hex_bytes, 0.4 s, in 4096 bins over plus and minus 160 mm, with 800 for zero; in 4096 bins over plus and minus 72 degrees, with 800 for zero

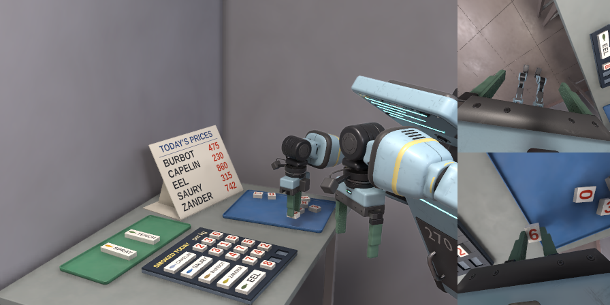R 211 679 1647, 0 100 0, 59 0 81, 27. L 264 492 1043, 0 100 0, -34 0 94, 110. Base. Camera 741, 0 28 96, 100 0 0

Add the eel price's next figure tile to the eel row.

6B13E27708067FC7C0CF1800800800800800800000800800800
